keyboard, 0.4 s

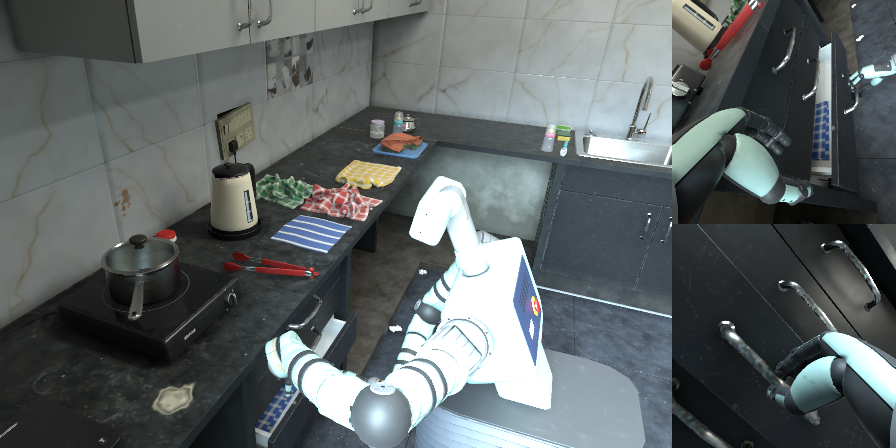R 19 1130 1129, -70 65 31, -59 -76 26, 3, tips 14 32 103, 18 47 104, 4 48 103. L -98 845 848, 0 100 0, 29 0 -96, 43, tips 13 -11 105, 18 -67 105, 3 -67 105. Base. Camera 1597, 1 45 89, 100 -2 0

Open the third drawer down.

R> d10 s4 x3
